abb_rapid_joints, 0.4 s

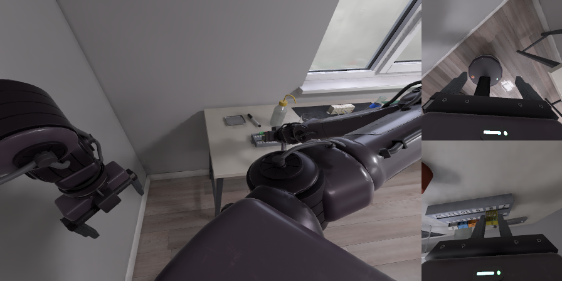R joints 62 131 -114 105 -1 -6 -67, 199 -722 913, 49 -47 -73, 74 66 7, 27. L joints 116 5 -93 101 -84 25 -172, 369 -63 1087, 0 0 -100, 0 -100 0, 110. Torso joints 751. Base. Camera 100 -71 1466, 41 -58 -70, -82 -58 0
T_ROB_R: MoveAbsJ [61.8,130.9,-113.8,104.7,-0.5,-6.0,-66.8], vmax, fine, tool0;
T_ROB_R: g_MoveTo 27.0;
T_ROB_L: MoveAbsJ [116.1,4.6,-93.0,101.3,-83.7,25.2,-172.3], vmax, fine, tool0;
T_ROB_L: g_MoveTo 110.0;
Set_torso [751.4];
Set_base [0.0,0.0,0.0];

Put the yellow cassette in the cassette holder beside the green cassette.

T_ROB_R: MoveAbsJ [61.5,129.2,-115.6,105.9,1.6,-11.8,-69.3], vmax, fine, tool0;
T_ROB_R: g_MoveTo 18.5;
T_ROB_L: MoveAbsJ [116.1,4.6,-93.0,101.3,-83.7,25.1,-172.3], vmax, fine, tool0;
Set_base [0.1,-0.1,0.0];
